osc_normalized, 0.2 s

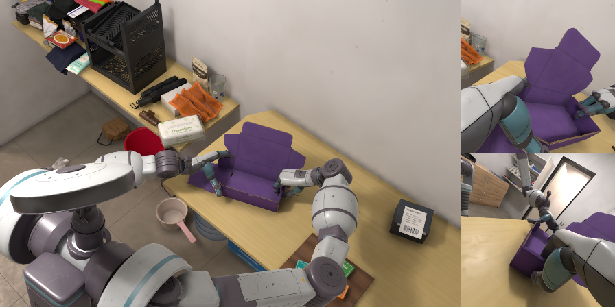R 732 -173 939, -1 27 -96, -26 93 26, 0, tips 23 44 151, 25 70 153, 9 57 76. L 671 20 948, 15 -85 -51, -97 -21 6, 119, tips 22 33 140, 30 -150 139, 5 -148 142. Base. Camera -294 -599 2486, 53 34 -77, 57 -82 3

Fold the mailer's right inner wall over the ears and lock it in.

[0.000, 0.000, 0.000, 0.000, 0.000, 0.000, 1.00, 0.000, 0.000, 0.000, 0.000, 0.000, 0.000, 0.000, 0.000, 0.000, -0.005, 0.000, 0.002, 0.000, 0.000, 0.000, -0.99, 0.000, 0.000, 0.000, 0.000, 0.000, 0.000, 0.000, 0.000, 0.000, 0.000, 0.000, 0.000]
